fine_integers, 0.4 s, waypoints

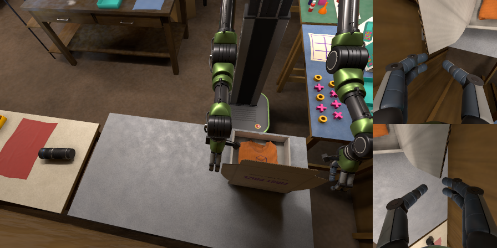R 807 -210 1100, 53 -2 -85, 85 -3 53, 29, tips 0 -24 146, 12 22 147, -12 22 147. L 820 241 1100, 53 -2 -85, -85 3 -53, 29, tips 0 24 145, 12 -22 147, -12 -22 147. Base. Camera 1068 -213 1943, -45 -15 -88, -15 98 -9
80655,-20960,110006,19327,18717,5361,2882,0,-2360,14568,1152,2237,14707,-1151,2226,14700,82043,24081,109994,-18794,19376,-5565,2871,0,2351,14540,1152,-2231,14663,-1151,-2230,14703,0,0,0

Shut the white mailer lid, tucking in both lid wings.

80498,-17047,109854,19325,18713,5362,2599,0,-2161,14563,1152,2009,14702,-1151,2052,14696,81662,20169,109834,-18802,19382,-5558,2207,0,2001,14479,1152,-2024,14613,-1151,-1955,14652,10,1,0
